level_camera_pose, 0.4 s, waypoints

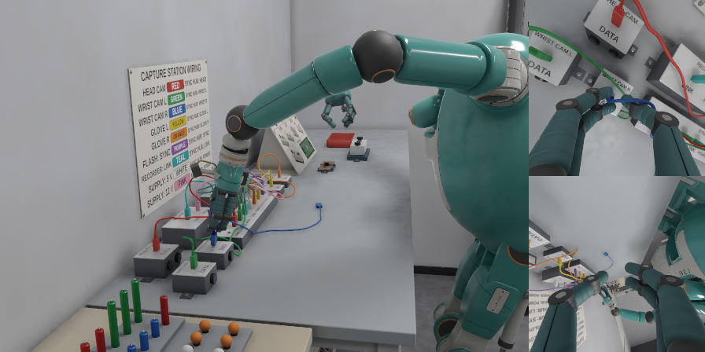R 236 270 1809, -5 67 -74, 93 -24 -29, 23, tips 0 -21 145, 12 19 147, -12 19 147. L -122 384 1151, -31 95 8, -25 -16 95, 8, tips 0 14 146, 12 -13 147, -12 -8 145. Base. Camera 1275, -1 24 97, 100 3 0
R559568702495567426593476471023t500500500i500500500m500500500 L469596538469595508475484595008t500500500i500500500m500500500 B500500500

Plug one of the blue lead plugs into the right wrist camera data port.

R559568702495567426593475471023t500501499 L471596537469595508475484595011t500499500i500501500m500490503
